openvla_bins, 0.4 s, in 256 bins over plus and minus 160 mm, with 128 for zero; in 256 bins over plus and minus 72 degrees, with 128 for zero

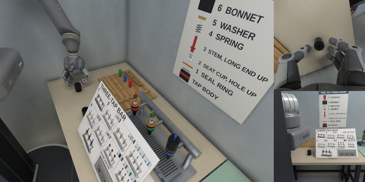R -374 -64 1007, -13 76 64, -99 -8 -11, 55, tips 0 -40 175, 30 38 178, 0 38 178, -30 39 178. Camera 703, 6 -76 -65

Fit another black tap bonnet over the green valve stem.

127 144 142 129 128 128 92 128 128 128 128 128 128 128 128 128 128 128 128
